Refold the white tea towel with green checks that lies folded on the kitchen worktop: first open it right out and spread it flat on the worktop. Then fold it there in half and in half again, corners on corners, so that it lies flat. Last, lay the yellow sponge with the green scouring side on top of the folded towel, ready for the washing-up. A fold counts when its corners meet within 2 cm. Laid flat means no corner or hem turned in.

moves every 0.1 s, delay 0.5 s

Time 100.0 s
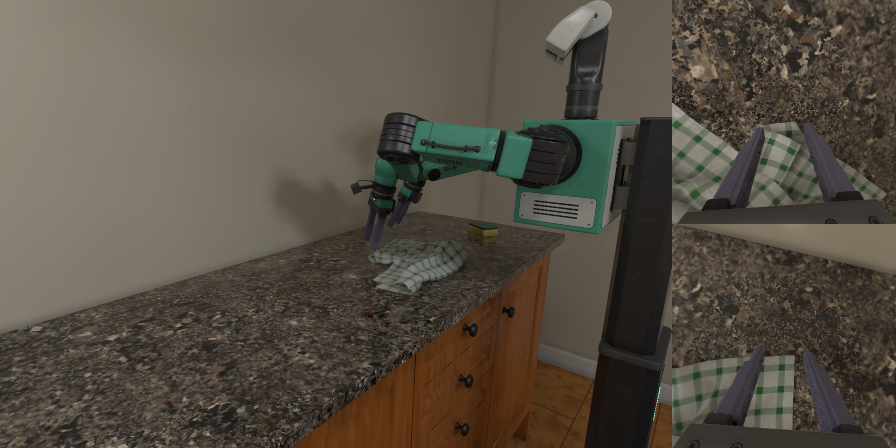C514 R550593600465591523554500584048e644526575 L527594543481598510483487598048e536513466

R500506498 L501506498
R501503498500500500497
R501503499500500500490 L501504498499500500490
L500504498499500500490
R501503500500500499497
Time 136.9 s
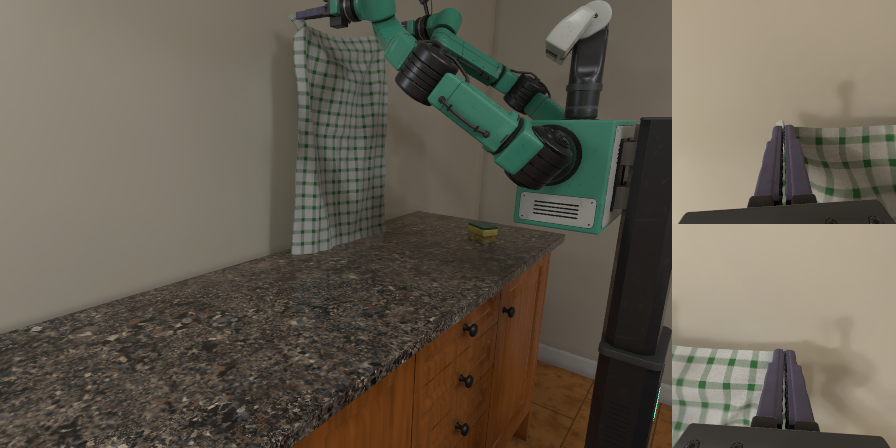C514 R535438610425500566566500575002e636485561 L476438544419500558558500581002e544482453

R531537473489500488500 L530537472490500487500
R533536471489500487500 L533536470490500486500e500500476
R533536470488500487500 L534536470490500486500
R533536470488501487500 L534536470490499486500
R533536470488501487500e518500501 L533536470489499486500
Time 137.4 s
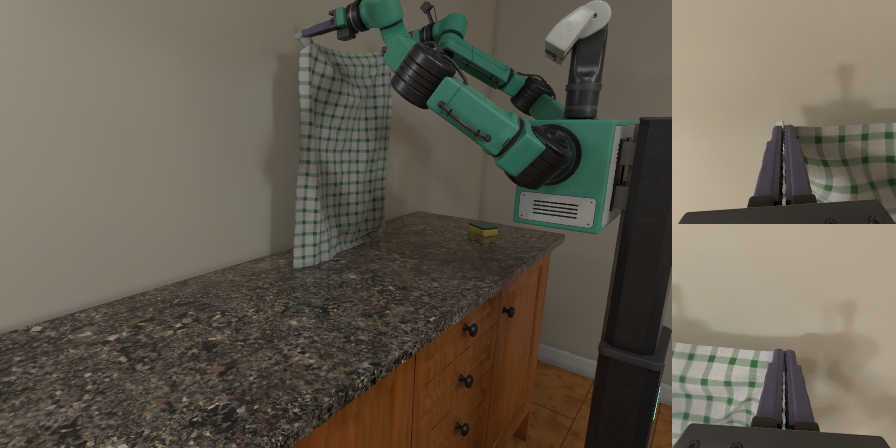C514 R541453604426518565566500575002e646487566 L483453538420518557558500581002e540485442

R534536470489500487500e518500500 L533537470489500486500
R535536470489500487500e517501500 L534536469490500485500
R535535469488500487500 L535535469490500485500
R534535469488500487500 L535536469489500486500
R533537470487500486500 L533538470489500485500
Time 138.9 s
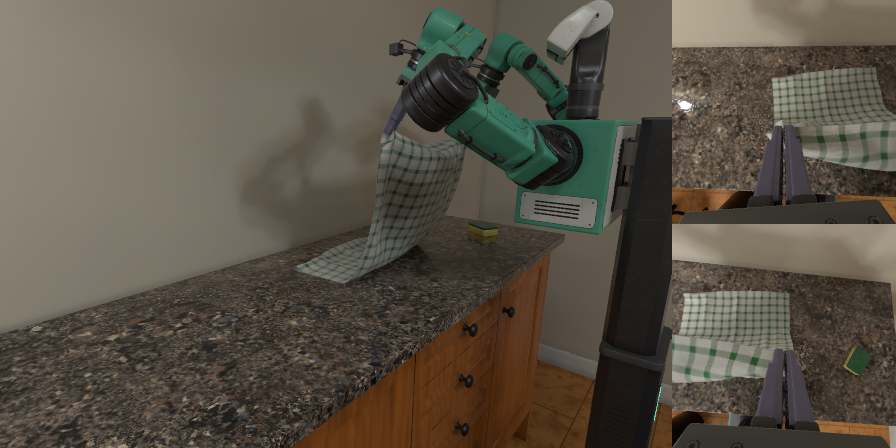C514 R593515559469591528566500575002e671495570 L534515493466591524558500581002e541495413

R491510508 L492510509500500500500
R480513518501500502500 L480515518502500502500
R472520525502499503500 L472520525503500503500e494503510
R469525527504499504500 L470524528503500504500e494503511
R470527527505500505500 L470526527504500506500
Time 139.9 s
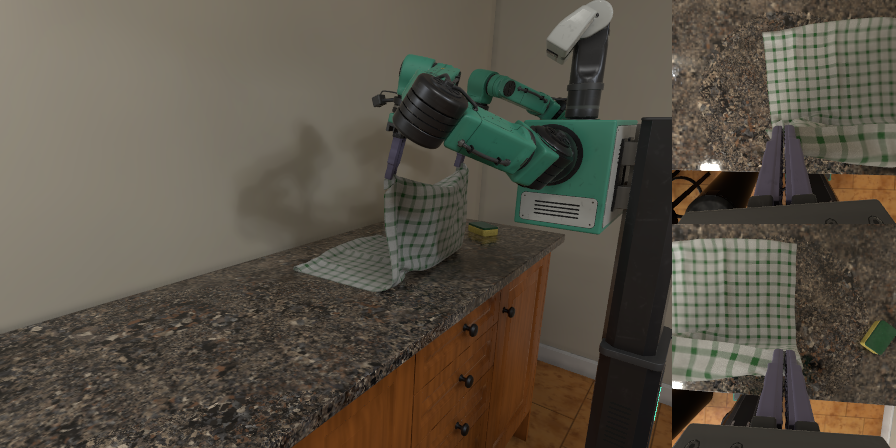C514 R587540563480596518566500575002e668502573 L529540497478596515558500581002e537501416

R476531522505500507500 L476531522505500507500
R477529520505500506500 L477529521505500506500
R479527518505500506500 L480527519505500506500
R484520514504500505500 L485520514505500505500
R490512509503500504500 L490513509
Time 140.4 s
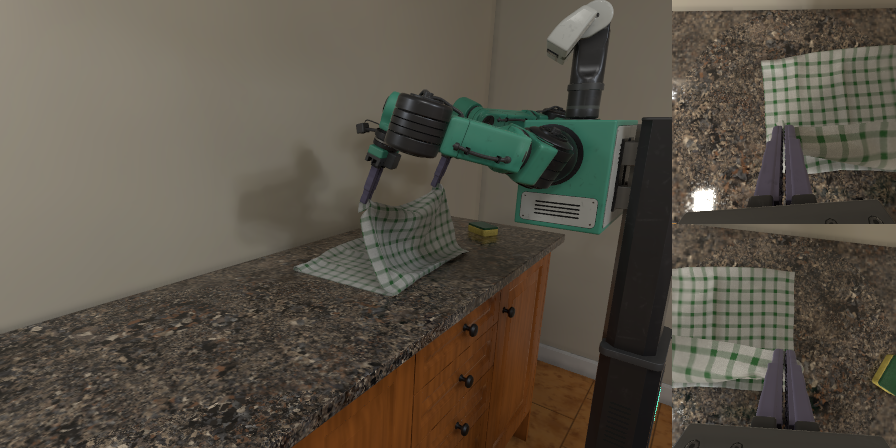C514 R574556575471592527567499575002e664508575 L516557509468592522558501582002e534506421

R496504504 L496505504502501502500
hold
L501499499
hold
hold
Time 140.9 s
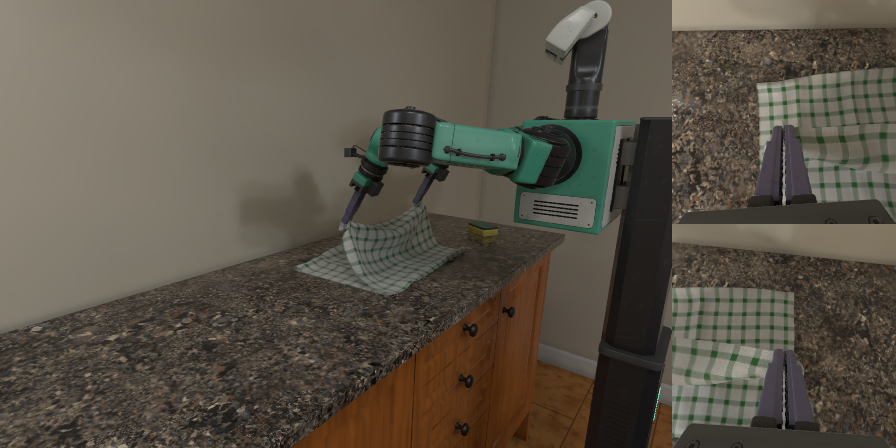C514 R564569584463587533567500575002e660514576 L506570518460587528558500582002e531511426

hold
R500500500
R500499500
hold
hold
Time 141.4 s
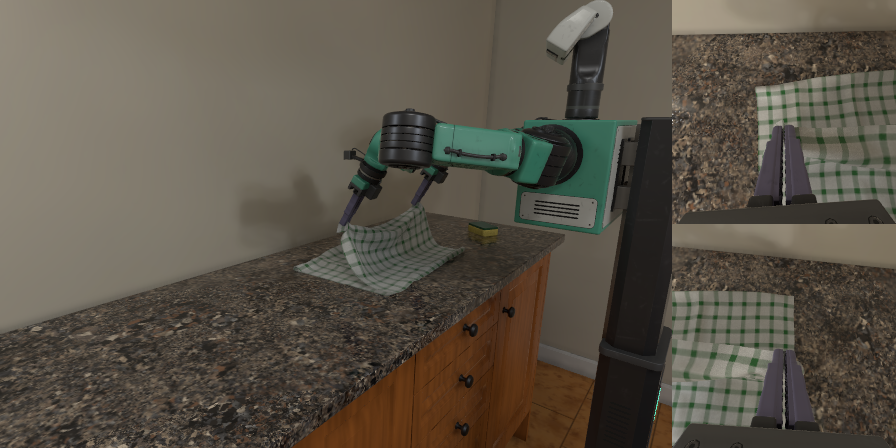C514 R564569584463587533567500575002e660514576 L505570518459587529558500581002e531512426

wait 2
R501491499501500501500 L501491499
R501481499 L501481499501499502500e501492500
R501468499502500502500 L501467499502499503500e502489499
R501456499503500503500 L501456499503500504500e503488497
R502450499504500504500 L501449500503500504500e504485497
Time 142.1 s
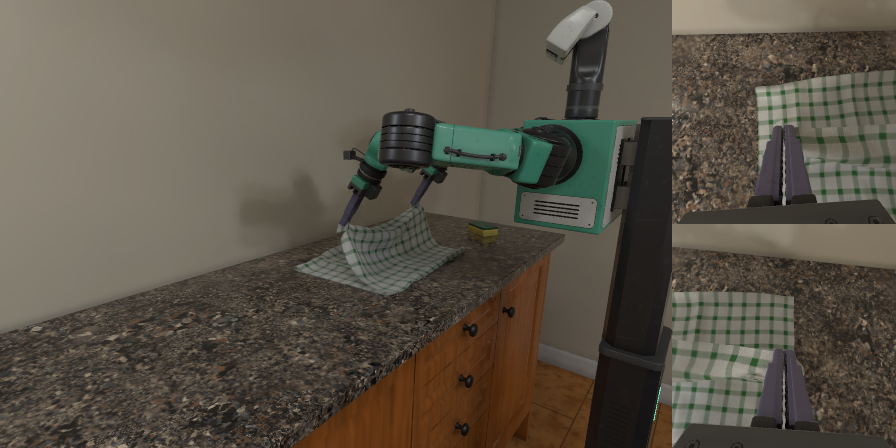C514 R563569585463587533567500575002e660514576 L505570518459587529558500581002e531512426

R501446499504500504500 L501446500503500505500
R501446500504500504500 L501446499503500505500
R500446501504500504500 L500446500503500505500
R498446502505500505500e498483496 L497446502504500506500
R494447505506500507500e496482495 L494446505505500507500
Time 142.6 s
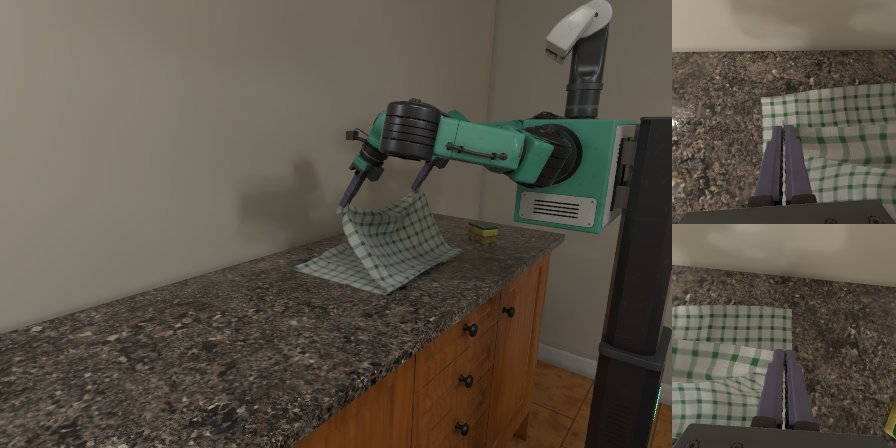C514 R563551584458583537566500575002e662509575 L505552518455583532558500581002e533506424

R489449510508500509500 L489448510507500509500
R484450515509500510500 L484450515508500511500
R480450518510500512500 L480451519509500513500e503488511
R478450519511500513500 L478451520510500514500
R479450519512500513500 L478450519511500514500
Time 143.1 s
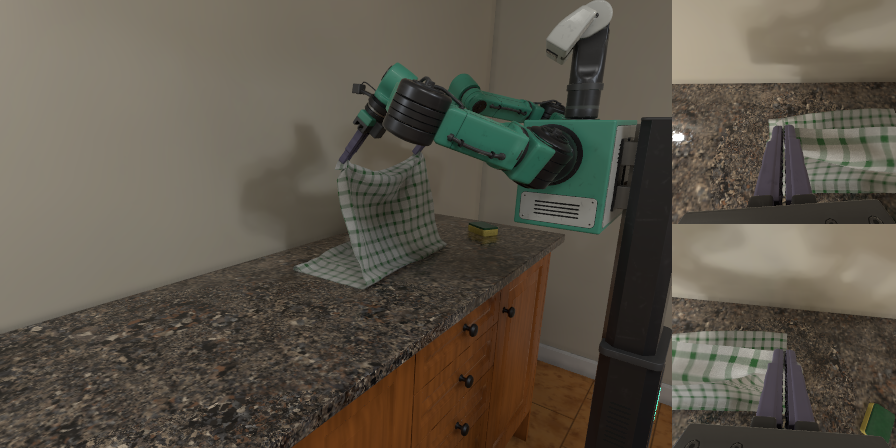C514 R562523586451576543566500575002e661500573 L504523519447576538558500581002e535498425

R479450519512500513500 L479449519511500514500
R479450518512500513500e487492496 L480449519510500514500
R479450518512500513500e486491495 L480450519510500515500
R480450519512500513500 L480450519511500515500
R481451519512500513500 L480451518511500514500
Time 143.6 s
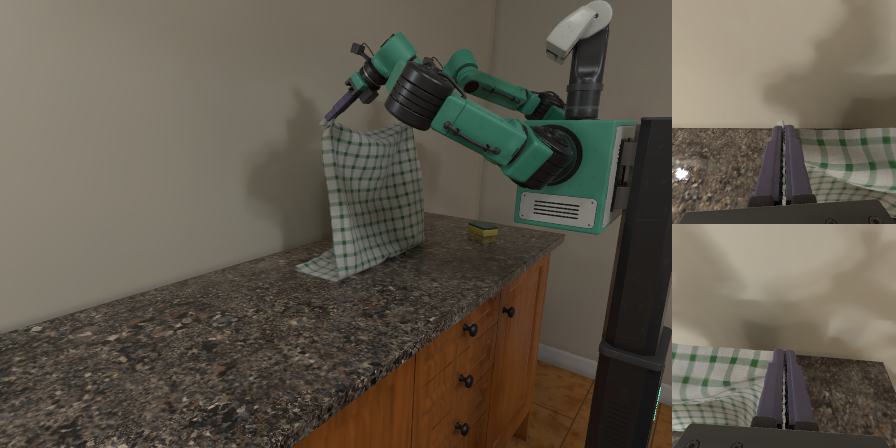C514 R551497595438555555566500575002e656496572 L493497529432555548558500581002e536493431

R482454516511500512500 L482454516510500513500
R484458514510500512500 L485458514509500512500
R488463511509500511500 L488463511508500511500e504497516
R491467508508500510500 L490467509507500511500e505496513
R492469507508500509500 L492469507507500510500
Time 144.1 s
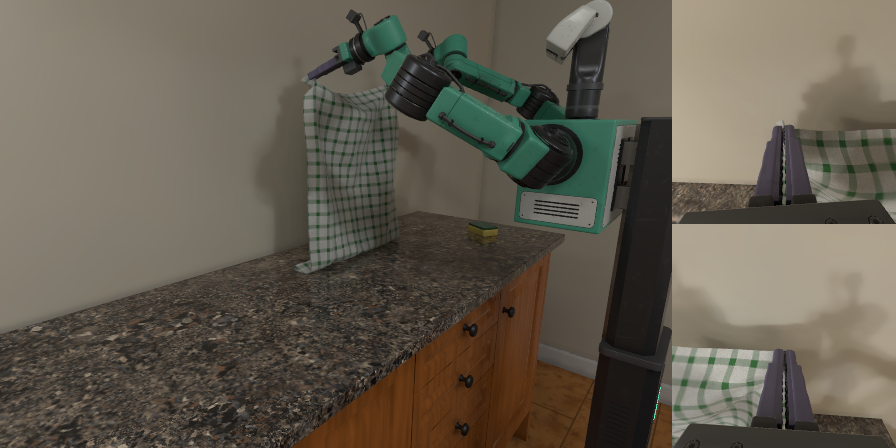C514 R540470605428528564566500575002e647492569 L482471539422528556558500582002e537489441

R492470507508500508500 L493470507507500509500
R492472507508500508500 L493472507507500509500
R493474506507500508500 L493475506506500508500
R495481505505500506500 L495480504504500506500
R498487502503500504500 L498486502503500505500
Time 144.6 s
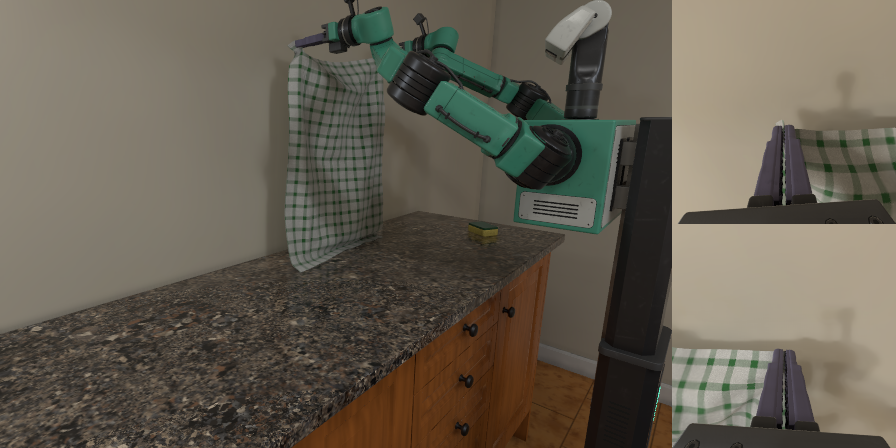C514 R533451612425504566566500575002e639490566 L474451546418504558558500582002e540487449

R501492500502500502500 L501492500
hold
hold
hold
hold
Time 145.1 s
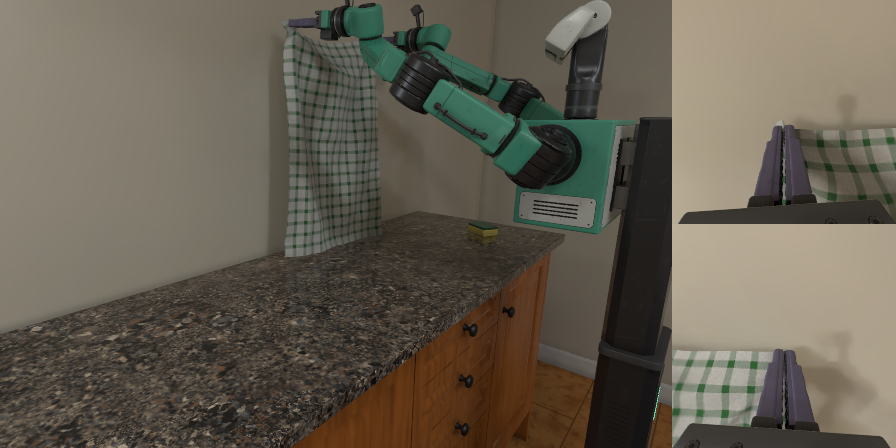C514 R529440615426489566566500575002e633489563 L471440549419489558558500582002e541486456

hold
hold
hold
hold
hold
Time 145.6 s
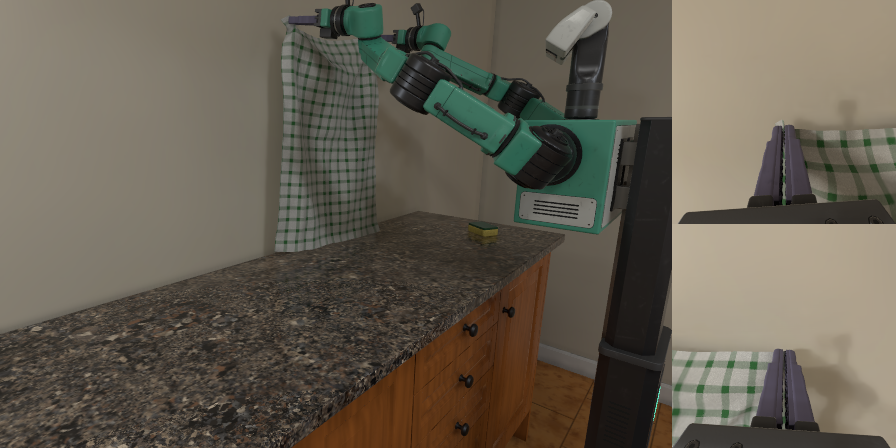C514 R529439615426488566566500575002e633489562 L471439549419488557558500582002e541487456

hold
R502500499
hold
hold
hold
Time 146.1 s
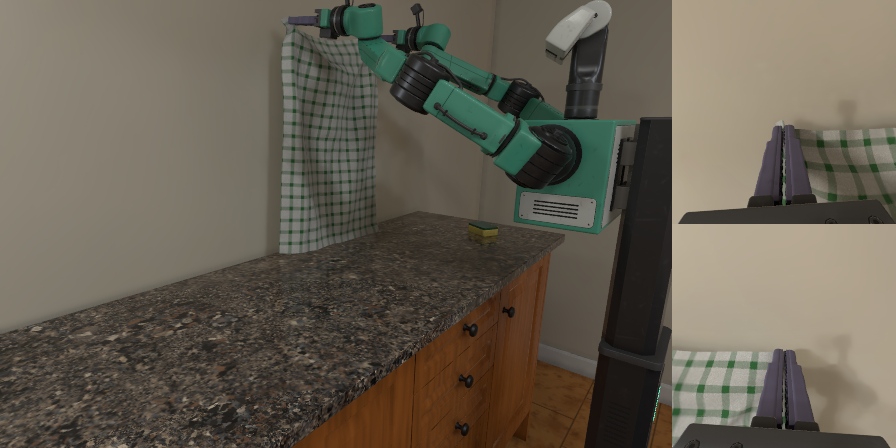C514 R529439615426488566566500575002e633489562 L471439549419488557558500582002e541487456

hold
hold
hold
hold
hold
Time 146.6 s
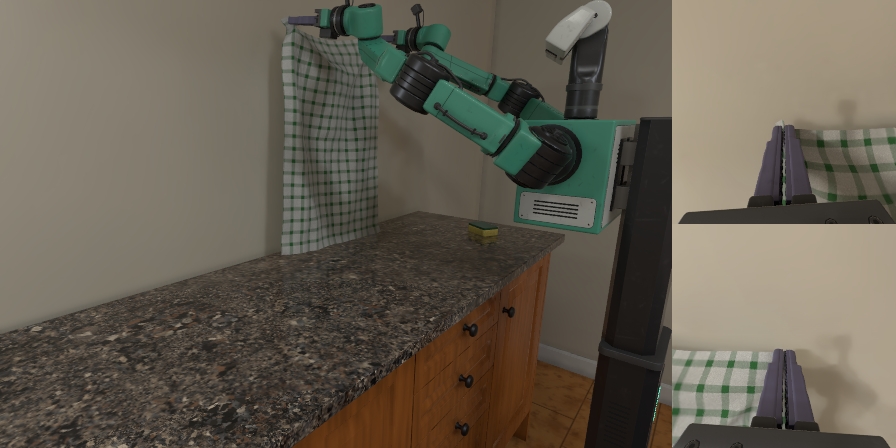C514 R529439615426488566566500575002e633489563 L471439549419488557558500582002e541487456

hold
hold
hold
hold
hold
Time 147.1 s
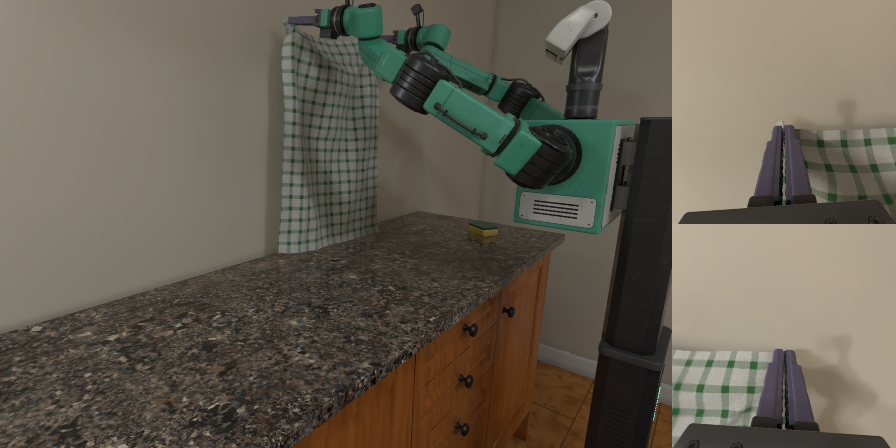C514 R529439615426488566566500575002e633489563 L471439549419488557558500582002e541487456

hold
hold
hold
hold
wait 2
R508501493499500499500 L507501493499500498500
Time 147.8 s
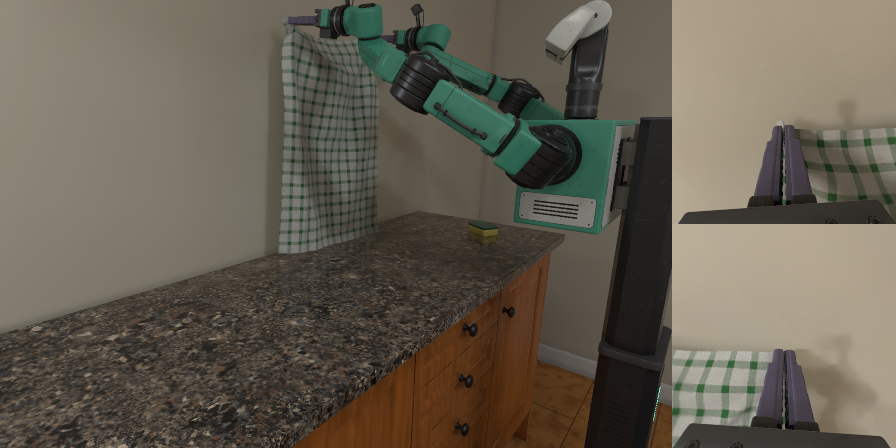C514 R529439615426488566566500575002e633489562 L471439549419488557558500582002e541487456

R515505487496500496500 L514505487497500496500
R526509477493500493500 L525508477495500492500
R535512469491500490500e530491505 L534512469492500489500
R540515464490500489500e531491503 L540516464491500488500
R541519463489500488500e528493502 L541519463490500487500
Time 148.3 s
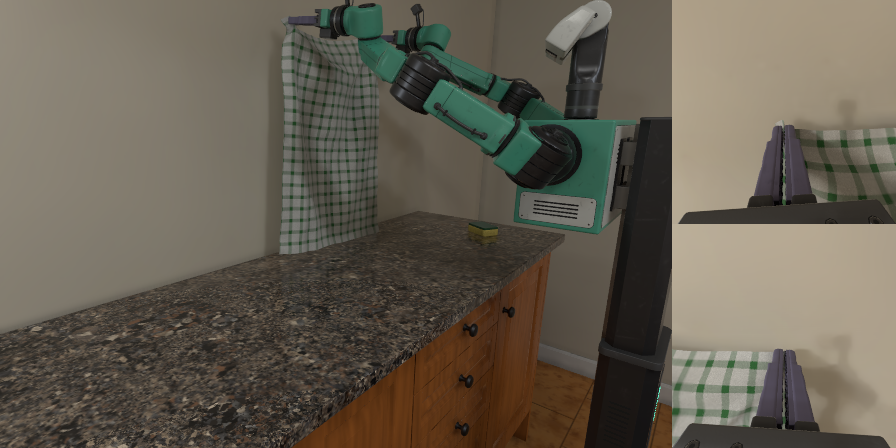C514 R529439615426488566566500575002e634489563 L471440549419489557558500582002e541486455

R539523464489500488500e525495501 L540522464490500487500
R538525466489500487500 L538525466490500486500
R538527467488501486500 L537527466489499485500
R538528466487501486500 L538528466488499484500e507496481
R539530465486500485500 L540530465488500483500e507496483
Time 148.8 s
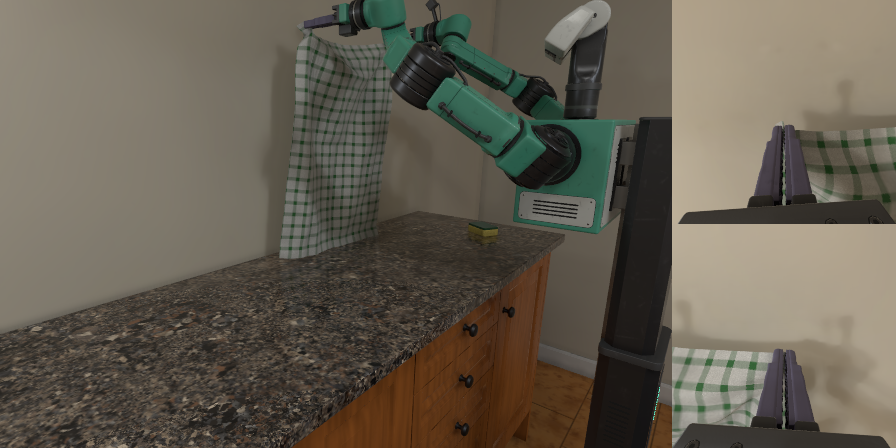C514 R545446601425508566566500575002e650486566 L486446535419508558558500581002e541484438

R540531464485500483500 L540531464487500482500e506497486
R539532464484500482500 L539532465486500482500e505497489
R538533465484500483500 L538534466486500481500e505498491
R536536467484500482500e509497496 L536537467486499480500e503500492
R535539469483500481500e512495494 L535539469485499479500e502502493
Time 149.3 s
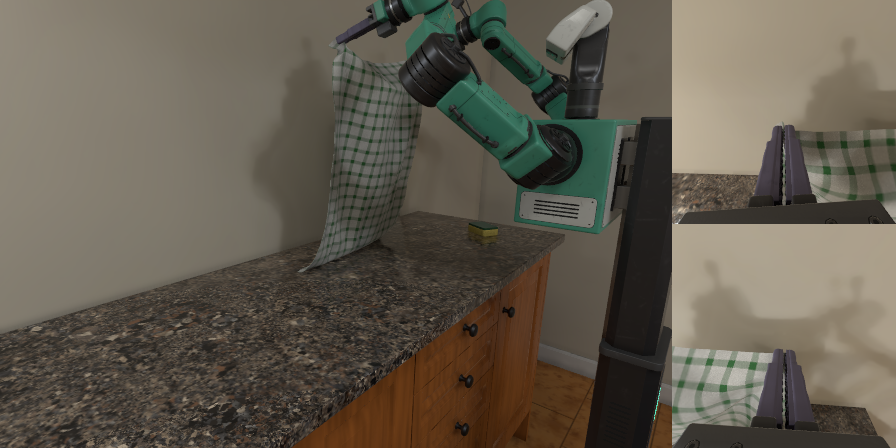C514 R565460583431538561566500575002e661485566 L507460517425538554558500581002e543483426

R534542470482501481500e512497496 L534542470485500479500e500503493
R533543469482500481500e508502500 L534543470484500479500e499506492
R531544471483500481500e505505503 L532544472484500479500e498507493
R529546474483500481500e504508504 L530546474485500478500e496510493
R524549479482500481500e502511507 L525549479485500478500e494513494
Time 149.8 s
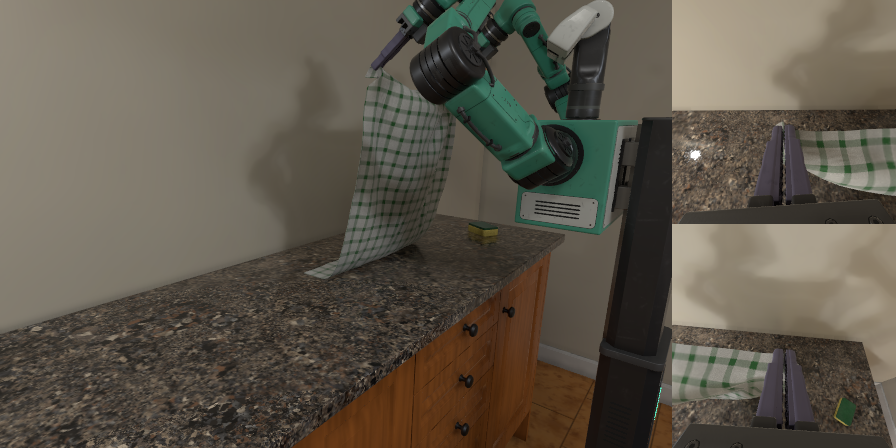C514 R585478566447571546566500575002e667483564 L526478499443571541558500582002e545483420

R518551483482500481500e499513508 L519551483485500479500e493515496
R514550487484500482500e498513508 L514551488486500480500
R511547489486500484500 L512547490487499482500
R509535491489500488500 L510535492491500487500
R506523495493500493500 L506523495494500492500
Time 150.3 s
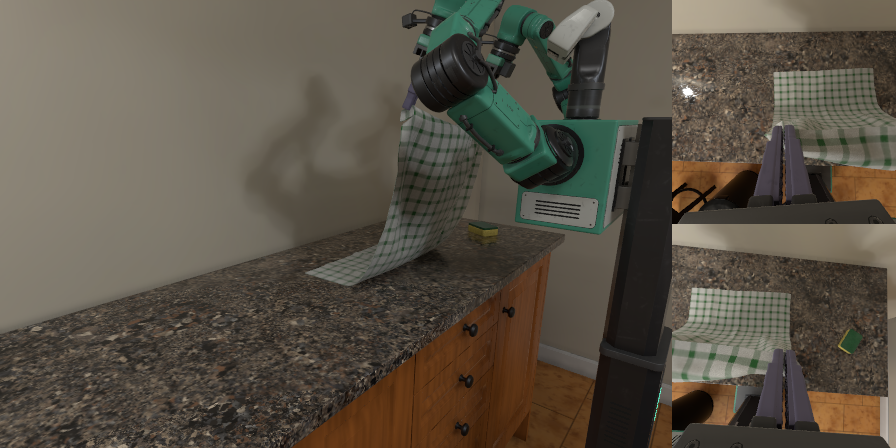C514 R601502551476595521566500575002e671487566 L543503485474595518558500581002e543489415

R499514501498501499500 L499514501499500498500
R491511508503500504500 L492511509503500504500
R481514518507500508500 L481514518506500509500
R473520525509500510500 L472520525508500511500
R469524528510500511500e499509504 L469524528509500512500e496508501
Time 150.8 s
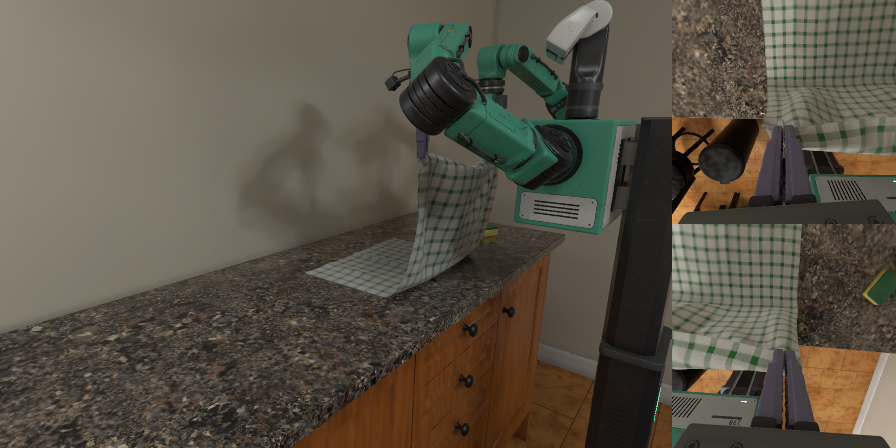C514 R607526546505600496566500575002e670493569 L549526480505600497558500581002e540496414

R470527527510500511500e500510504 L470527527509500512500e497508500
R474528524509500511500e500512504 L474528523509500511500
R477528521508500510500e499516505 L477529521508500510500
R477529520508500509500 L478529520507500509500
R477530521508500508500 L477529521506500509500
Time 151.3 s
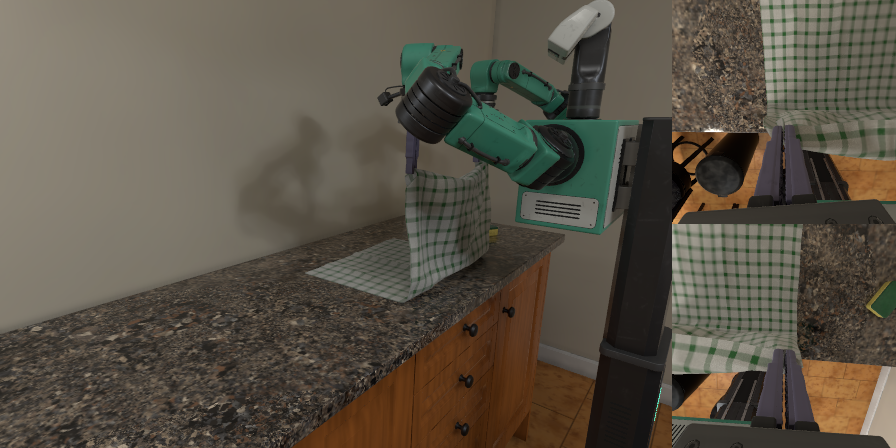C514 R598535554495600504566500575002e669497571 L540535488494600504558500581002e538499416

R476530521507500508500 L476530521507500509500
R477529521507500508500 L477530521507500509500
R478528520507500508500 L478528520506500508500
R480525517507500508500 L480525518506500507500
R485519513505500506500 L485519513505500506500
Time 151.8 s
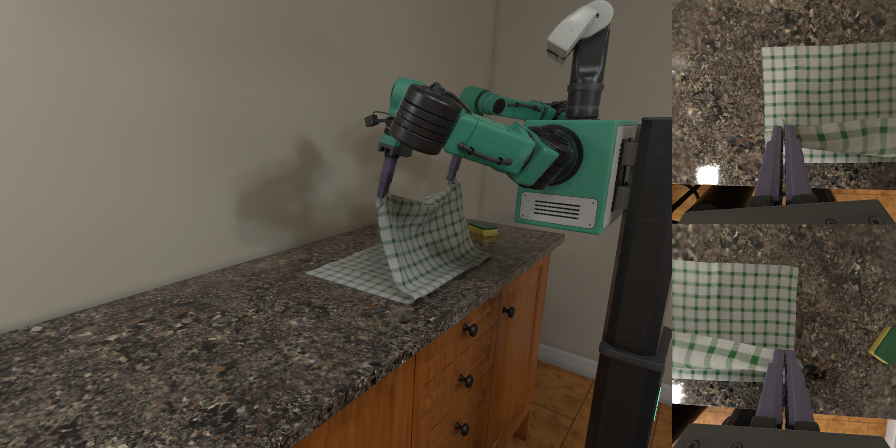C514 R584551566479596519566500575002e668505574 L526551500477596516558500581002e535505417

R490512509504500504500 L491512508504500505500
R496505504502500503500 L496505504
hold
R501499500
hold
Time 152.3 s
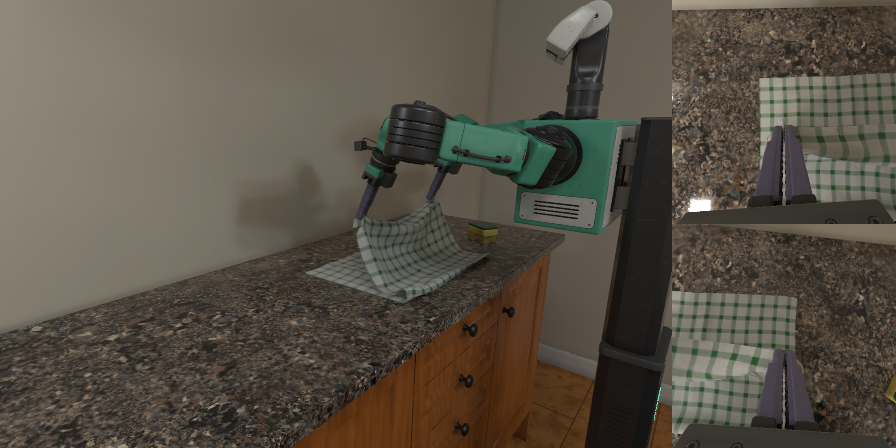C514 R572566577468590529567500575002e664512576 L514566511465590525558500581002e533510421

hold
hold
L500499500
hold
L500499499
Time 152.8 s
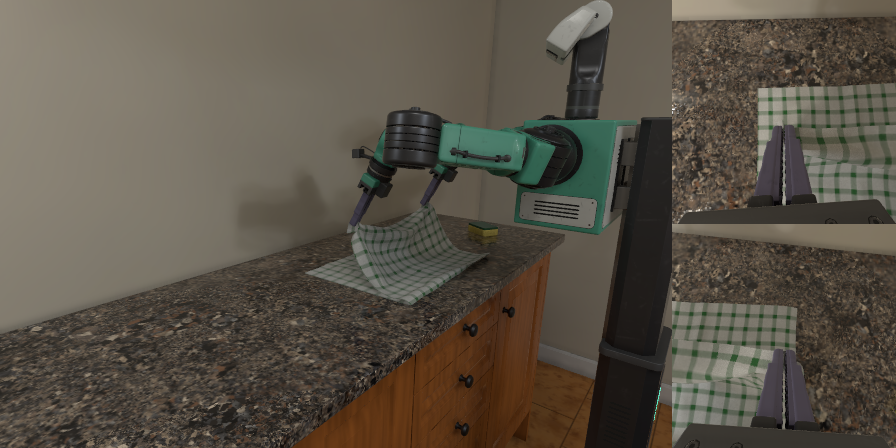C514 R570568579465588531566500575002e664513576 L512569512462588527558500581002e533511421

hold
R500499499
hold
R499501500 L499501500
R496505502 L497506501
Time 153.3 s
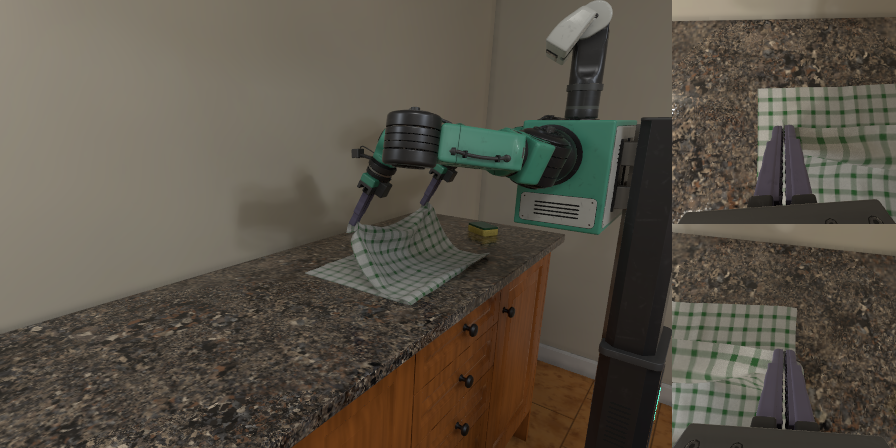C514 R570568579465588531566500575002e664513576 L512569512462588527558500581002e533511422

R491512504500499499500 L493512502501499502500e499500504
R486520506499499499500 L488519503502499503500
R482525508499499499500e479504501 L484524505502498503500
R480526509499499499500 L483527505502498503500
R481526509 L484527505503498503500
R483524508499499500500 L485525505503499503500
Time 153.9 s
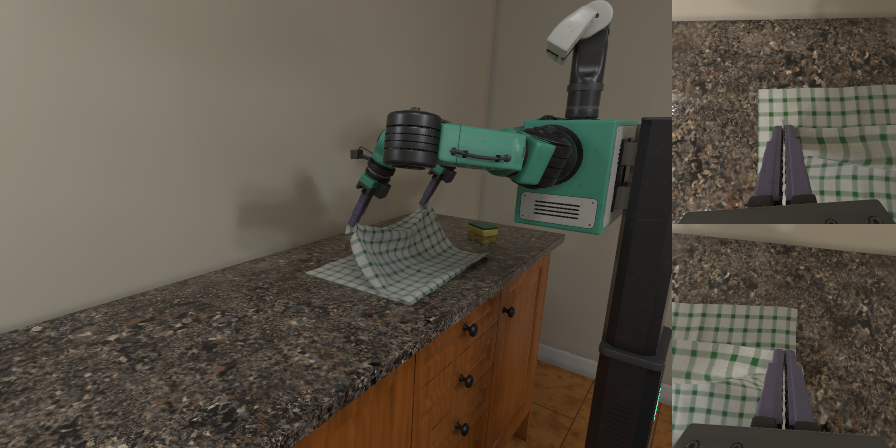C514 R569570579465588531566500575002e662513576 L510570513461588527558500582002e532511422

R486522507 L487522505502499503500
R488520507500499500500 L489520505502498503500
R489519507500499500500 L490519505502498503500
R489518507 L490517506502498503500
R491514506500499500500 L491514505502499502500
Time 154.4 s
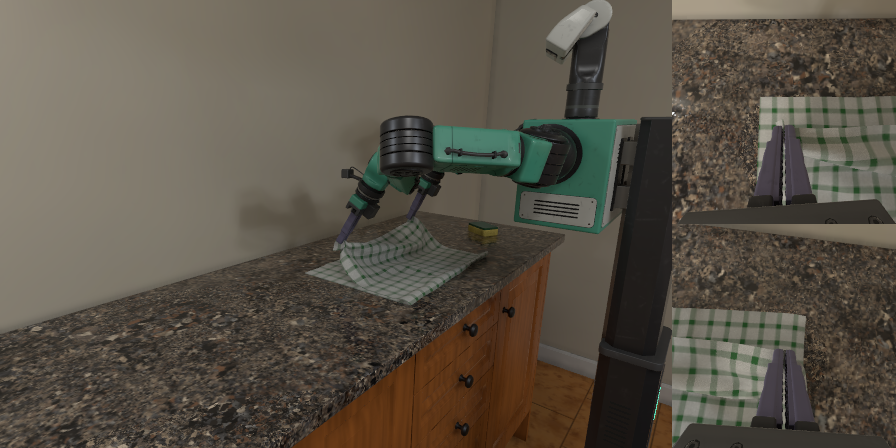C514 R558584584467590529565500576002e650517576 L502584516456585529555500583002e531516426

R494510504 L494510503502499502500
R497505502 L498505501
L500501500
hold
hold
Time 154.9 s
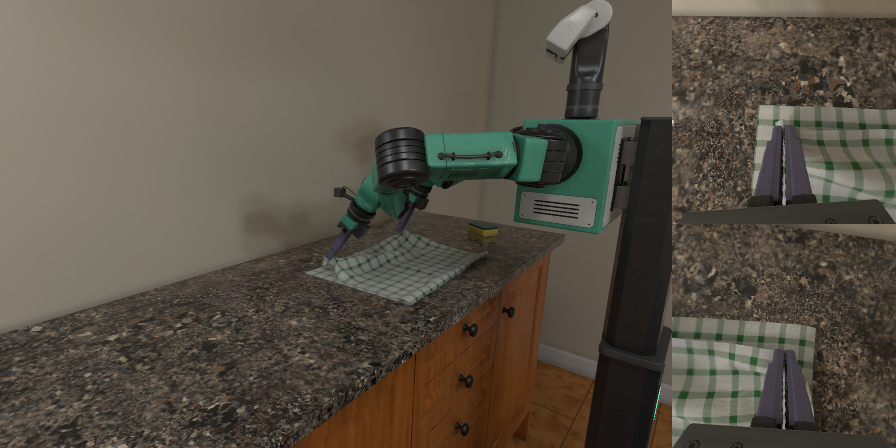C514 R551595588467590527564500577002e643521575 L495595519451582530553500585002e530521431

hold
R500501501 L499500500
R498503502 L498502501
R497505503 L497505502
R495506505 L495506504
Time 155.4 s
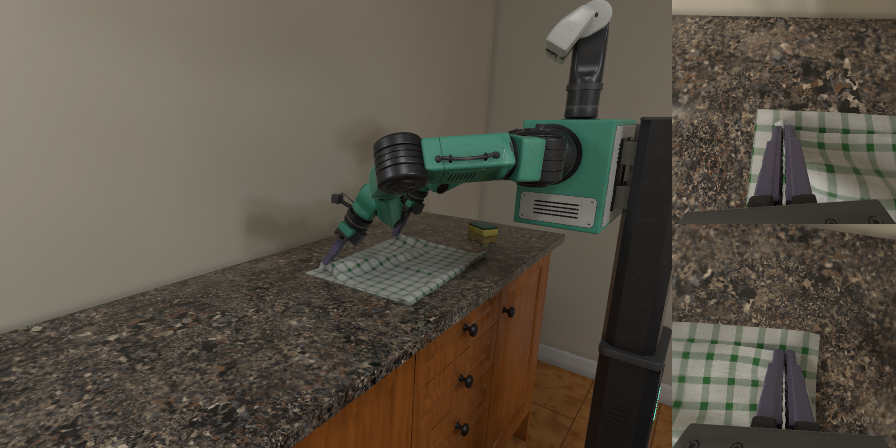C514 R550597589467590527563500577002e642522574 L494597520450581531552500585002e530522432

R494507507 L494507505
R494508507 L494507504
R497506505 L496505503
R498503502 L498503502
hold
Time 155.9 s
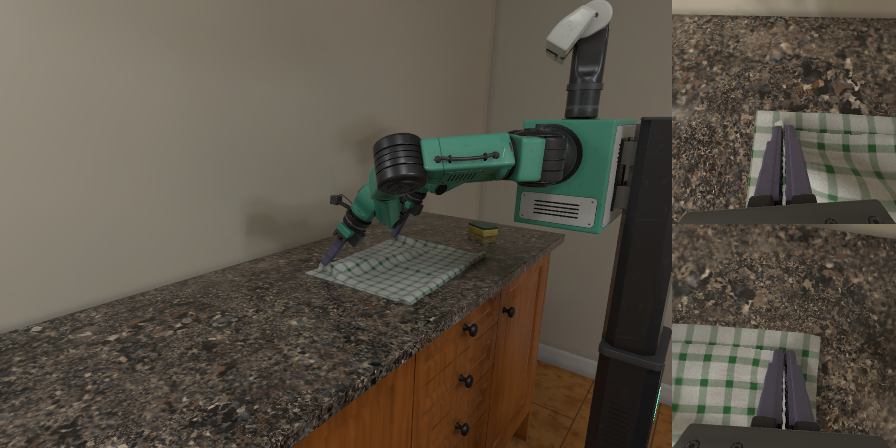C514 R549599590467591527564500577002e640523574 L492599521450581531552500585002e530523434

R501500500
hold
hold
hold
R500499502 L499500502
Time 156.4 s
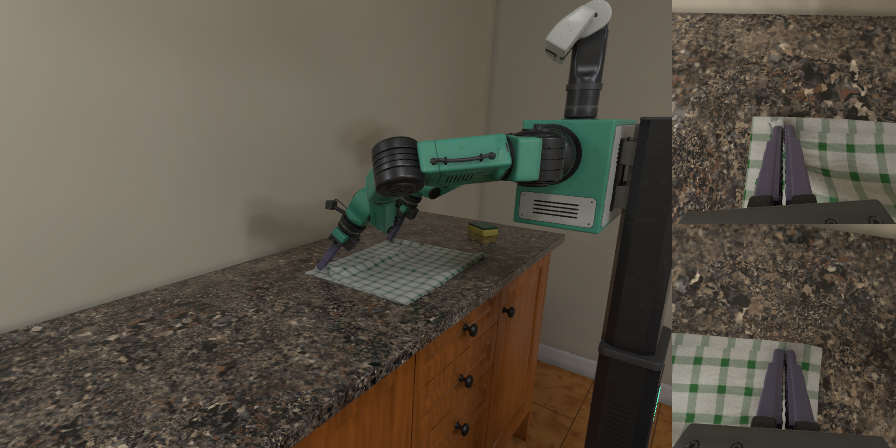C514 R546602593467590527564500577002e637525573 L490602523450581531552500585002e530524436

R499499504 L498500504
R499501503 L498501504
R500503501500500500510 L500503502500500500510
R502503501500500500507 L500503498500500500507
R503501502500500500516 L499502496500500500514
R504501503 L498502495
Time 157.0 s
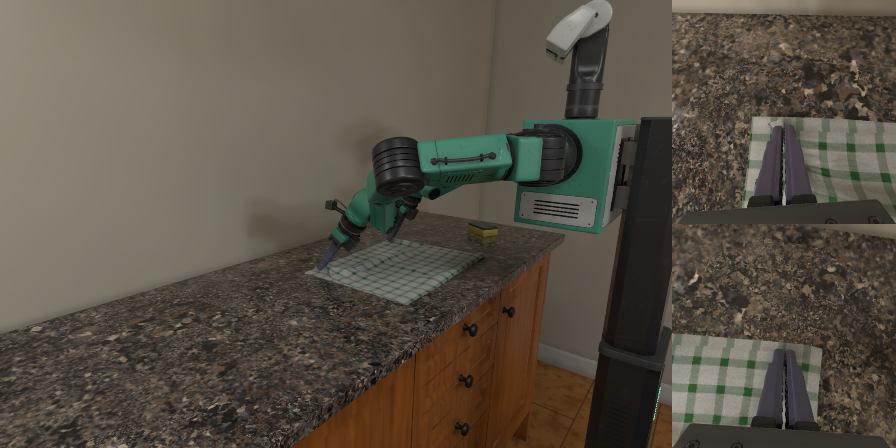C514 R546602594467590527563500577002e636525572 L489602523450581531552500585002e530524438

R504501504500500500516 L498502495499500500515
R504501504 L498502495
R504501504500500500509 L498502495500500499508
R505501504 L497502494
R504501504 L497502495
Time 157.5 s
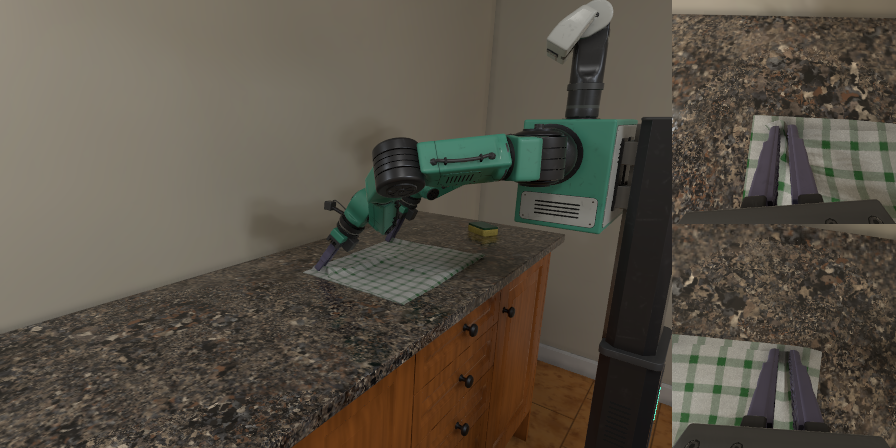C514 R546603595467590527563500577018e637526572 L488603523449581531552500585009e530524437

R503501503 L498502496
R502498501500501499514 L499499497499500500519
R502479500e502486501 L500480498
R500462499500500500500 L500463499
R502468499 L501468499
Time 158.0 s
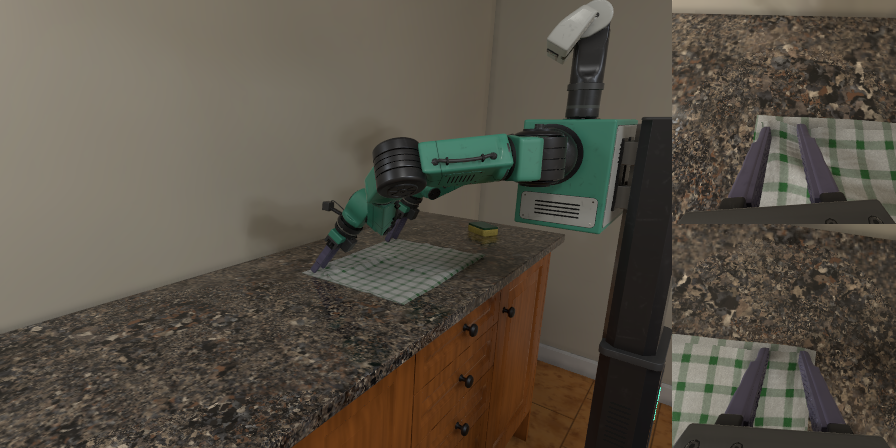C514 R548603597467590527563500577036e638526573 L487603522450581531552499585031e530524436

R503487499 L502487498
hold
hold
L500500500
hold
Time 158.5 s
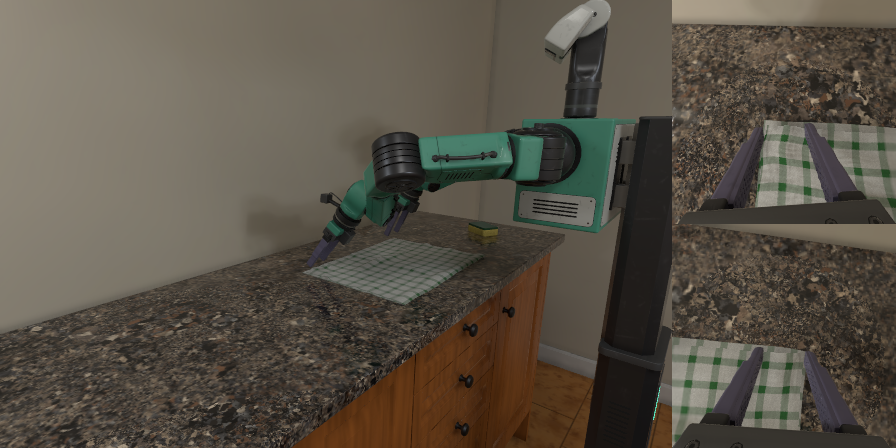C514 R548593598467590527564500577050e640520574 L486593521450581531552500585050e530520433

hold
hold
L502499499
hold
hold
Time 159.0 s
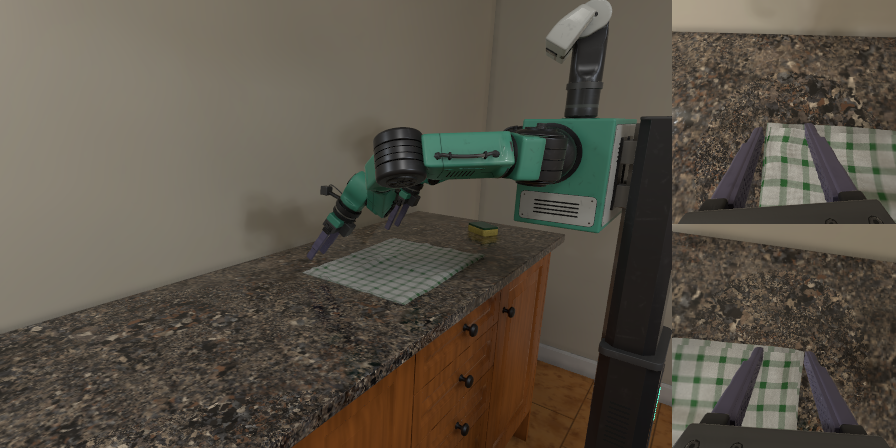C514 R548592598467591527564500577050e640520574 L487592521450581531552500585050e530519433

hold
R504498495498506501500 L502499501
R509496489495514502500 L504498504
R515494482492525502500 L506497507499501499500
R519493477489534503500 L508497510499502499500
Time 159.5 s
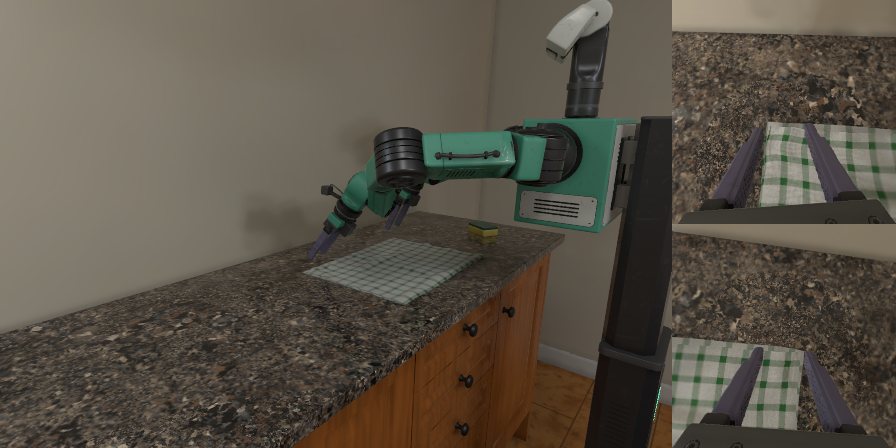C514 R548592598467591527564500577050e640520574 L487592521450581531552500585050e530519433

R522493473487540504500 L508497512499503499500
R524493470486543504500e507497502 L509498513499503498500
R524492469486544504500e507496501 L509497513499502498500
R523491468486544504500e507497501 L509497512499502499500e500496513
R523491468486543504500e507499501 L509497512499503499500
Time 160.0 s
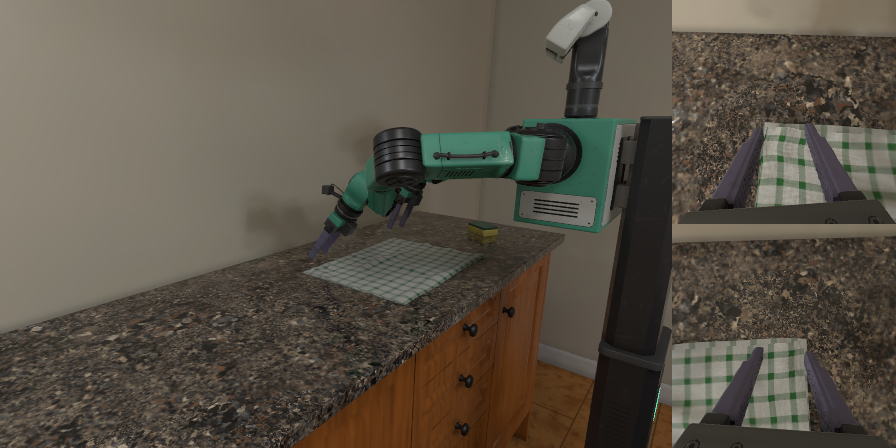C514 R552591592472592527582508557050e643519575 L488592523451582530553500585050e530519435

R522492467486543504505e508499501 L510496513499503498500e500494509
R519496463487544503500e502501500 L512498516499502498500
R514498459489544501510e495503500 L514499518499502498497
R508501454491544500500e485502498 L517500521499502498500
R504504449493544499505e476502496 L520502522498501498500
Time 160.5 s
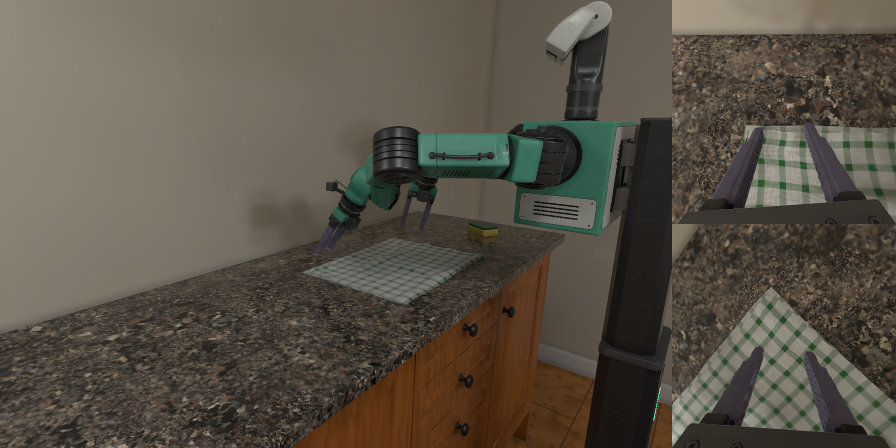C514 R564587577483596521596521479050e648518576 L492591530455584531557501582050e530517442

R503506447494544498500e471505493 L521502523498501498500
R502505447494544498504e468506491 L522501524498502498500
R501505446494544498500e470505490 L522502524498502498500
R502505446494544498503 L522502524499502498500
R501505449494543498500 L522501523499501498500
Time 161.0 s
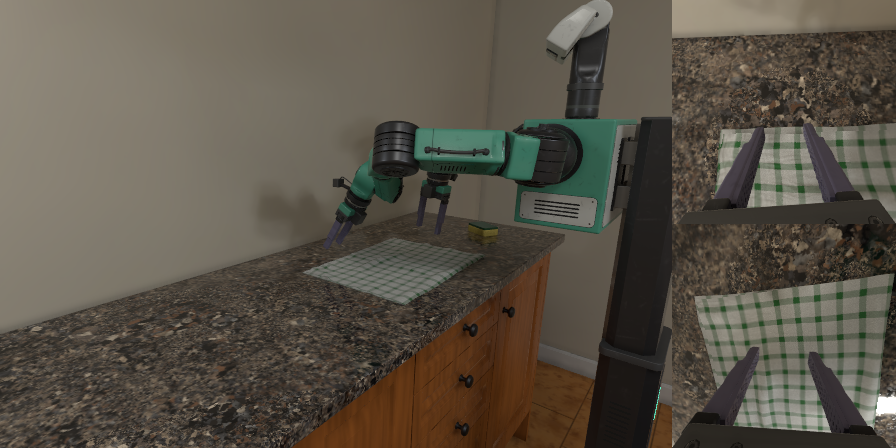C514 R571586556492599512549514414065e644519575 L500591540459586531560500580047e531517452

R501505453494539499500 L520500521499501498500
R501504464495530499500 L516500516499501498500
R501502476497520499500 L510501510
R500500487498510500500 L505500504
hold
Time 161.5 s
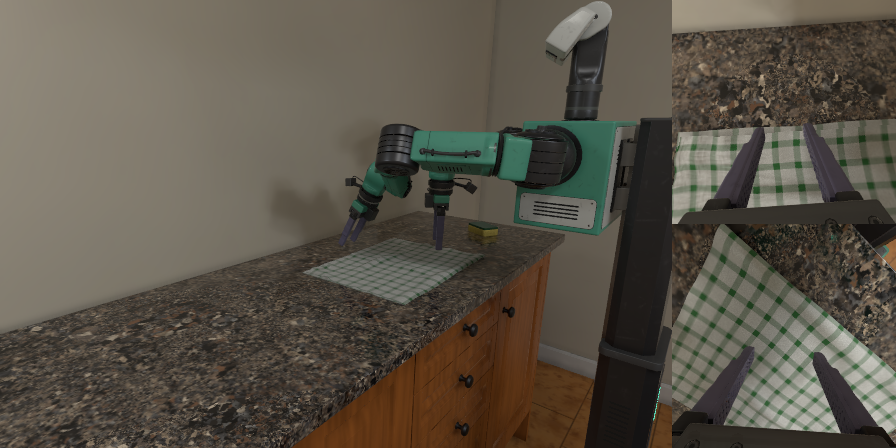C514 R572589527502600504472504404072e629522569 L510592553464589529563500578047e535519466

hold
R501500500500500500500
R502501500 L500500500
R503507499 L499505502
R505514497 L498511503
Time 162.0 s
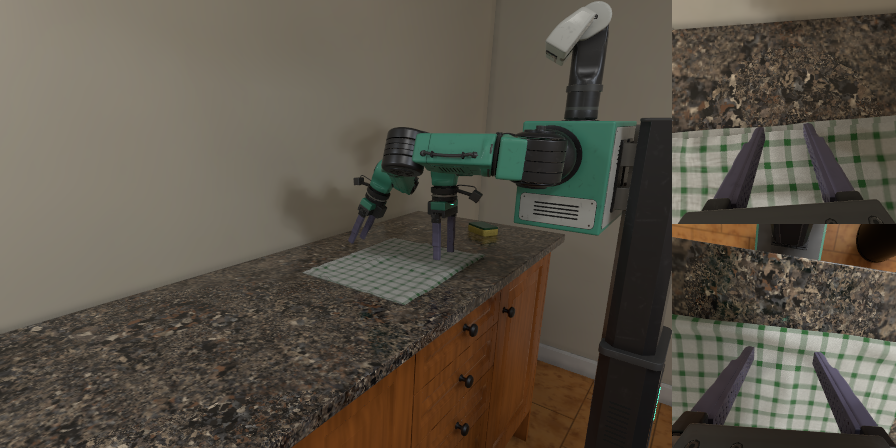C514 R572591514504600497437500423072e624525566 L516593560466590528563500577047e538520471

R507521497 L496517505500499500500
R508525497 L495520505
R506522497 L497518503
R504516498 L499513502
R502509498 L500507500
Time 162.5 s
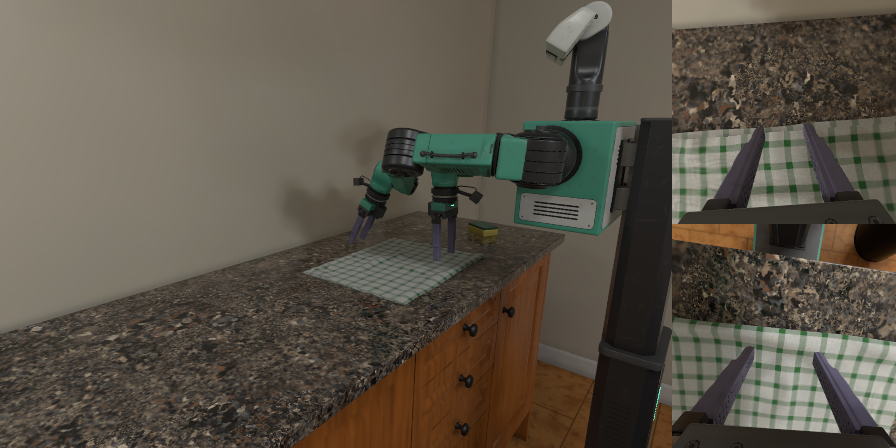C514 R573593513504600497436500423072e624527566 L515594561466590528563500577047e539521472

R502505499 L501503499
R501502500 L501503498500499500497
hold
R500502500
R500502500500500500490 L501503499500500499496
